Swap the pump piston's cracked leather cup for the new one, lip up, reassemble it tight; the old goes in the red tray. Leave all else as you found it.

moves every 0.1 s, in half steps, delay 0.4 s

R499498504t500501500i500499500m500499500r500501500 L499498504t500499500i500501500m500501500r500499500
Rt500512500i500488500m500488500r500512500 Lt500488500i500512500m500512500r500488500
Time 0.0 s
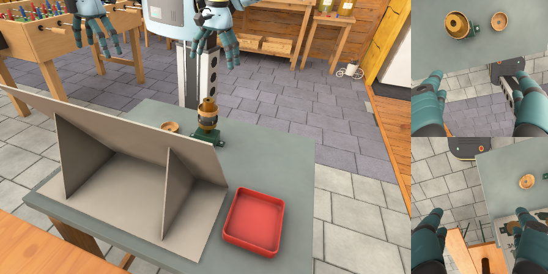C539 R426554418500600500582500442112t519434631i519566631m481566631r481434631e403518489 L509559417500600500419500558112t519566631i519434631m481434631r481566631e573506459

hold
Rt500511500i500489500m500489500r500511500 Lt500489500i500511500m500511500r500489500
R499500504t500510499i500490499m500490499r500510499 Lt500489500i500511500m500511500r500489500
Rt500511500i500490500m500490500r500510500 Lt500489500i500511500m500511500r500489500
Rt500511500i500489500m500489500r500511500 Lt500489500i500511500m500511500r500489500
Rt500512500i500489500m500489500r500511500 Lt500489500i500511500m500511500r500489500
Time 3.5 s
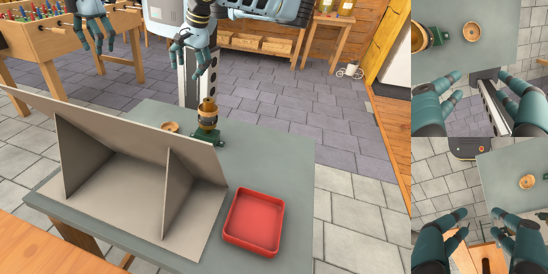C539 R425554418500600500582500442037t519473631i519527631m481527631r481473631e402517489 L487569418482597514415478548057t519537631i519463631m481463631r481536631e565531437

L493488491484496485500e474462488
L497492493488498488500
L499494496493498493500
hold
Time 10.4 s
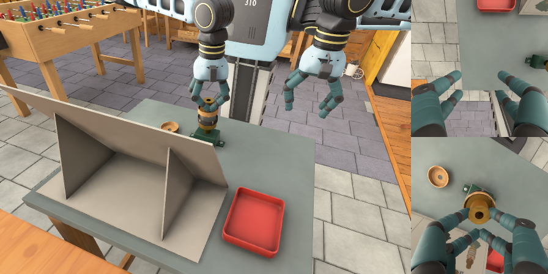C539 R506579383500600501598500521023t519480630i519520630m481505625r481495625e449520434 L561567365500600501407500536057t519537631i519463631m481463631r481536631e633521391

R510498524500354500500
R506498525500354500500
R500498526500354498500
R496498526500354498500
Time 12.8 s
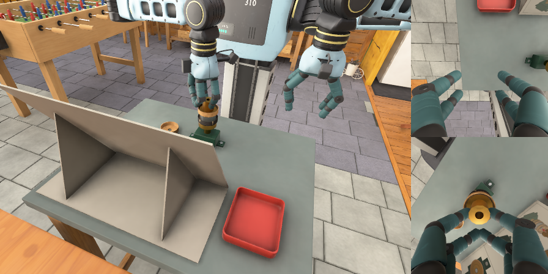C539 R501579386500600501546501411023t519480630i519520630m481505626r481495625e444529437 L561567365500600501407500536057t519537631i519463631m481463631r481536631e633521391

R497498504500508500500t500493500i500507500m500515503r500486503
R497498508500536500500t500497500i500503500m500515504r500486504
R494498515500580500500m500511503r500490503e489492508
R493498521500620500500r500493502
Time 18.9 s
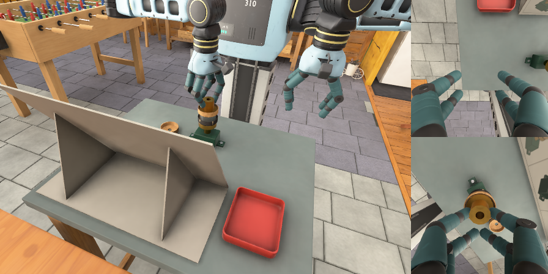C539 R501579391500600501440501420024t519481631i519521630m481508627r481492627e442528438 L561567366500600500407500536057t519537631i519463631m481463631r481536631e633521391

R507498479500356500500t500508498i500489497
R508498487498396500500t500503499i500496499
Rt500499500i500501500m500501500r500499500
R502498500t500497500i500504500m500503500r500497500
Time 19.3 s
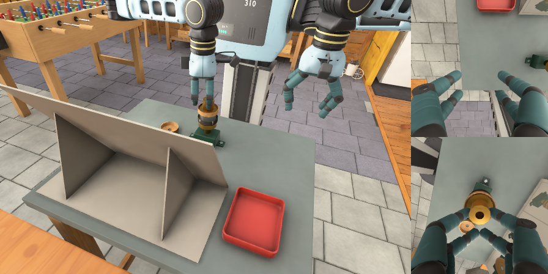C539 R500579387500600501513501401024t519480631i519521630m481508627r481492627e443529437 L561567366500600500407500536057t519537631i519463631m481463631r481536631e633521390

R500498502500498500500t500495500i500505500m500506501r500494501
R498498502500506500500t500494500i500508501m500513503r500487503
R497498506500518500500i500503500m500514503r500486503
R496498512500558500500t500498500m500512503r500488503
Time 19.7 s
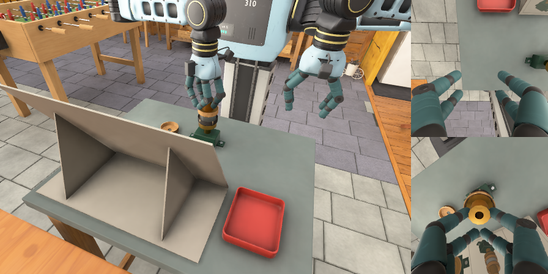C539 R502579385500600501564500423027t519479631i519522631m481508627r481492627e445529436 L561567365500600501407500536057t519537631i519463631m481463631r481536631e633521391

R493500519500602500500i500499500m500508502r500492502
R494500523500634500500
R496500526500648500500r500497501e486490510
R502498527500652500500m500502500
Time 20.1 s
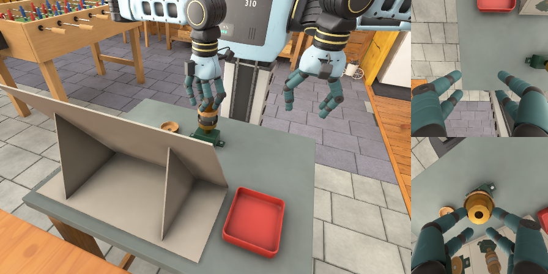C539 R501578385500600501555501417039t519473631i519527631m481522630r481478630e444529436 L561567365500600501407500536057t519537631i519463631m481463631r481536631e633521391

R506498525500652502500
R512498524500652502500m500501500
R517498521500652500500
R520498515500654500500
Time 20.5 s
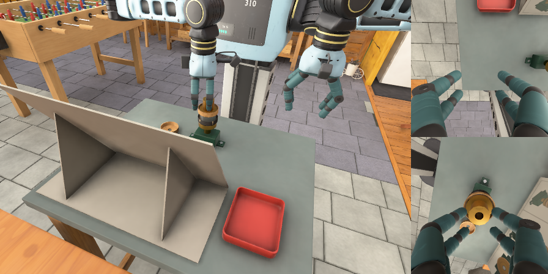C539 R501578389500600500477500403038t519473631i519527631m481526631r481474631e442528438 L561567365500600501407500536057t519537631i519463631m481463631r481536631e633521391

R520500511500654500500
R523500506500652500500
R522500500500652500500
R523500496500652500500
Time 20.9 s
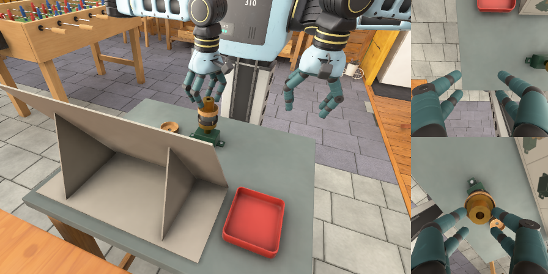C539 R503578392500600500410500457038t519473631i519527631m481527631r481474631e442527438 L561567365500600501407500536057t519537631i519463631m481463631r481536631e633521391

R520498491500652500500
R516498486500652502500e522482489
R513498482500652502500
R507498479500654502500
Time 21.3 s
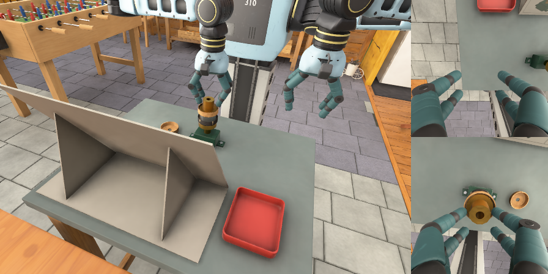C539 R507578392500600501410500543038t519473631i519527631m481527631r481474631e445525436 L561567365500600501407500536057t519537631i519463631m481463631r481536631e633521391

R501500478500652500500
R495498479498652500500
R491500480498652500500
R486498484500652502500
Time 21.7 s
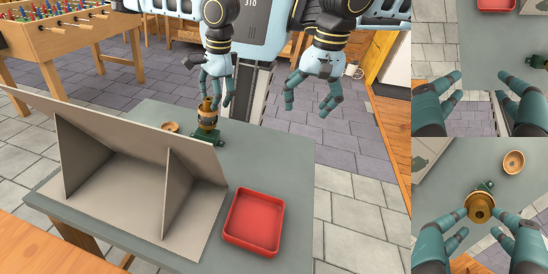C539 R510578389500600501466499594038t519473631i519527631m481527631r481474631e448523435 L561567365500600501407500536057t519537631i519463631m481463631r481536631e633521390

R482498487500652502500
R479498491500652502500
R477500494500652500500t500506500i500495500m500495500r500505500
R476500500500652500500m500490500
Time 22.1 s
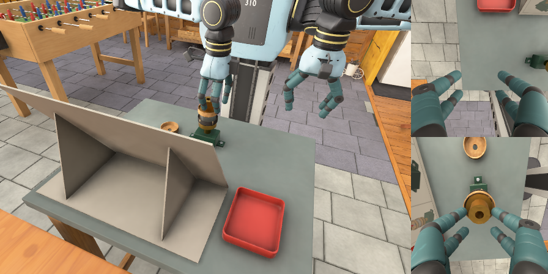C539 R509579385500600501562499579038t519473631i519527631m481527631r481474631e450521434 L561567365500600501407500536057t519537631i519463631m481463631r481536631e633521390

R477498504500644500500t500506500i500495500m500495500r500505500
R483498505500604500500t500506500i500495500m500495500r500505500
R491498505500556500500t500501499i500495500m500497500r500505500
Rt500505499i500495499m500495499r500505499
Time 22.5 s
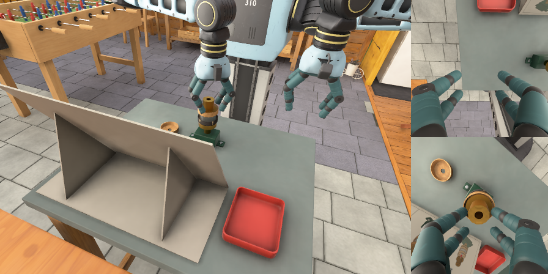C539 R505579383500600501600500501031t519477631i519524631m481523631r481476631e449519435 L561567365500600501407500536057t519537631i519463631m481463631r481536631e633521390

Rt500512495i500483494m500485494r500515494
Rt500519493i500474489m500477489r500523489
Ri500475489
R500498502500496500500t500516494i500478491m500491496r500509496
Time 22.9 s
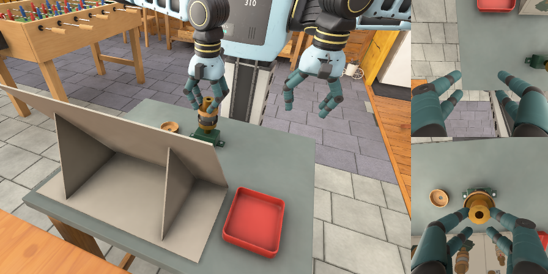C539 R503578383500600501590500457027t519478632i519521631m481518631r481482631e448518436 L561567366500600501407500536057t519537631i519463631m481463631r481536631e633521391

R502498502500488500500t500515495i500480492m500495498r500505498
R506498501500460500500t500514495i500481492m500496498r500504498
R514498500498416500500t500513496i500482493m500496499
R520498501498378500500m500497499r500503499
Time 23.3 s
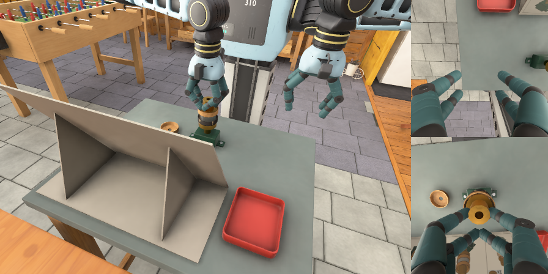C539 R503579383500600501590500457024t519480631i519520631m481505626r481494626e448518436 L561567365500600501407500536057t519537631i519463631m481463631r481536631e633521391

R523498506500356500500t500512496i500483494
R523498510500350500500
R522498514500348500500
R517498519500348498500i500484494m500498499r500502499
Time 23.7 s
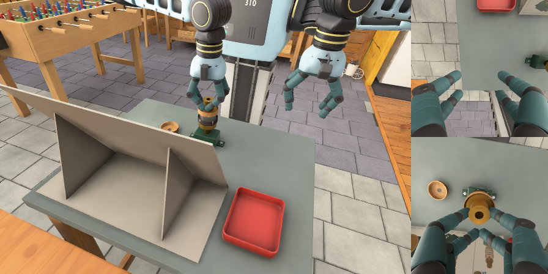C539 R505579383500600500600500496025t519479631i519520631m481506626r481493626e449519435 L561567365500600501407500536057t519537631i519463631m481463631r481536631e633521391

R515498523500348498500
R510498526500348498500
R504498527500348498500t500511496
R500498526500348500500
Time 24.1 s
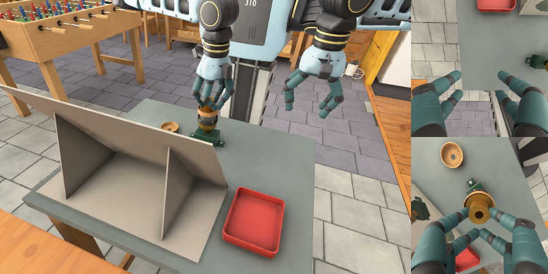C539 R509578385500600501567500575025t519479631i519520631m481506626r481493627e450521434 L561567365500600501407500536057t519537631i519463631m481463631r481536631e633521391

R494498525500348500500
R488498524500348500500
R484498522500348498500t499512496i500482493m500496498r500504498
R481498517500348498500
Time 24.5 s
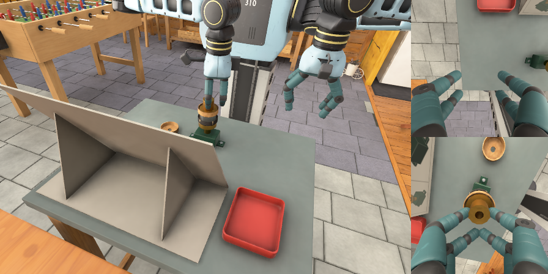C539 R510578388500600501495499600025t519479631i519520631m481506626r481493627e449523434 L561567365500600501407500536057t519537631i519463631m481463631r481536631e633521391

R478498513500348498500
R476498508500348500500
R475498502500348500500
R476498498500348498500
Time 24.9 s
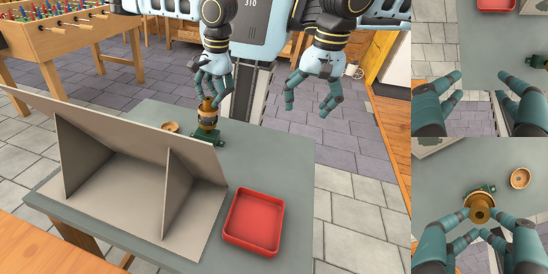C539 R507578392500600501413500550025t519480631i519521631m481506626r481493627e445525436 L561567365500600501407500536057t519537631i519463631m481463631r481536631e633521391

R477498492500348498500
R482498487500348498500
R484498483500348498500
R491498480498348498500
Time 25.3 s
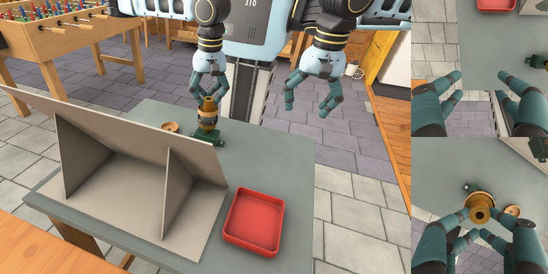C539 R503578392500600501407500464025t518480631i519521631m481506626r481493627e442527438 L561567365500600501407500536057t519537631i519463631m481463631r481536631e633521391

R495498479498346498500
R500498478498346500500
R505498479500348500500
R507498483500376500500t500506498i500490497m500498499r500502499
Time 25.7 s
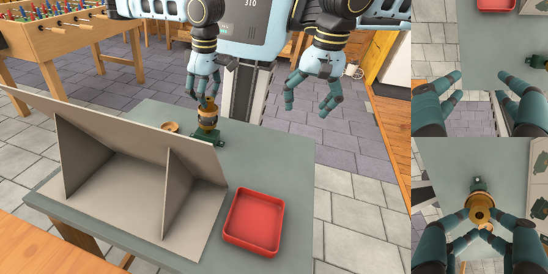C539 R501578389500600501469501405025t518480631i519521631m481506626r481493627e442529438 L561567366500600501407500536057t519537631i519463631m481463631r481536631e633521391

R506498491500422500500t500501500i500501500m500499500r500500499
Rt500498500i500503500m500502500r500498500
Rt500496500i500505500m500504500r500496500
R499498504500502500500t500494500i500507500m500513502r500488502
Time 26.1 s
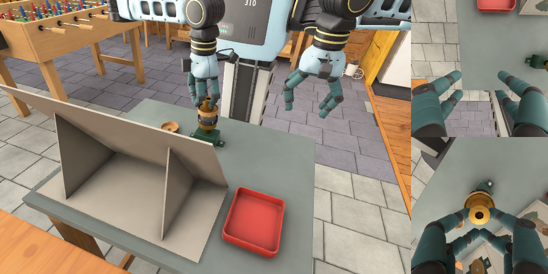C539 R501578386500600501545501411025t518480631i519520631m481506626r481493627e444529436 L561567365500600500407500536057t519537631i519463631m481463631r481536631e633521391

R499498504500510500500t500494500i500504500m500515503r500486503
R496498510500538500500t500498500m500514503r500487503e495494503
R494498515500582500500m500510503r500491503e489492508
R493498521500620500500m500506502r500494502
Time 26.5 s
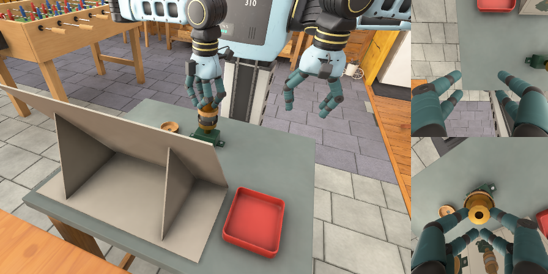C539 R502578385500600501565501424034t518475631i519525631m481510627r481489627e445529436 L561567365500600501407500536057t519537631i519463631m481463631r481536631e633521391

R494500525500642500500m500504501
R500500526500650500500
R504500527500652502500
R510498524500652502500r500499500
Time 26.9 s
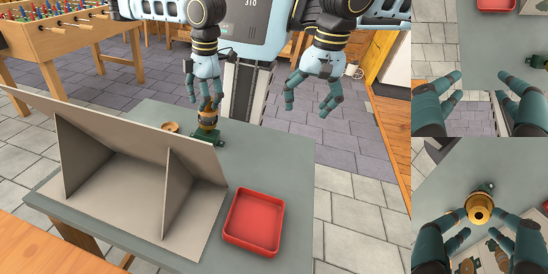C539 R501578386500600501540501409038t518473631i519527631m481523630r481477630e444529436 L561567365500600501407500536057t519537631i519463631m481463631r481536631e633521390

R513498522500652502500
R518498517500652500500
R520500513500654500500
R523500508500654500500
